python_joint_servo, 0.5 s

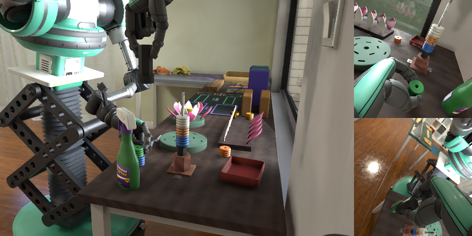R joints 134 28 -146 57 143 -115 -167, 522 -323 339, -1 -1 -100, -100 5 1, 10, tips 15 30 124, 15 64 125, 6 45 63, -10 43 56, -22 42 51. L joints 30 10 -85 99 -41 -81 150, 389 -138 48, 52 -60 -60, -76 -65 0, 31, tips 15 -21 125, 24 -67 126, 6 -67 125, -10 -43 56, -22 -41 51. Torso joints 184. Base. Camera 800 -821 370, -38 88 -28, 92 40 2
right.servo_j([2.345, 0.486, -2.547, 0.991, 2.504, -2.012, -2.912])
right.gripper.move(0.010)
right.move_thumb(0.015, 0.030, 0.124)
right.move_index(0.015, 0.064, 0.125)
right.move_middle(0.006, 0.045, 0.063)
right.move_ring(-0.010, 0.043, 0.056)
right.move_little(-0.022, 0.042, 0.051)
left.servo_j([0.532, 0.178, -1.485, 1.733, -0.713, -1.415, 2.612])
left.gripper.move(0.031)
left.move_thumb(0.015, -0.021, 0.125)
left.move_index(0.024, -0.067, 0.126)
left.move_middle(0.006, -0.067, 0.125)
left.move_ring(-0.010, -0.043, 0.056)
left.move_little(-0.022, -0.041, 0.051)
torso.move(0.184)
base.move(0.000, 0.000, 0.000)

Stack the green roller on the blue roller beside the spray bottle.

right.servo_j([2.346, 0.486, -2.547, 0.992, 2.504, -2.012, -2.911])
right.gripper.move(0.000)
right.move_thumb(0.016, 0.041, 0.121)
right.move_index(0.016, 0.053, 0.122)
right.move_ring(-0.010, 0.044, 0.056)
right.move_little(-0.021, 0.041, 0.051)
left.servo_j([0.530, 0.178, -1.486, 1.734, -0.715, -1.417, 2.612])
left.gripper.move(0.056)
left.move_thumb(0.015, -0.010, 0.125)
left.move_index(0.024, -0.083, 0.126)
left.move_middle(0.006, -0.082, 0.126)
left.move_ring(-0.010, -0.041, 0.062)
left.move_little(-0.022, -0.039, 0.056)
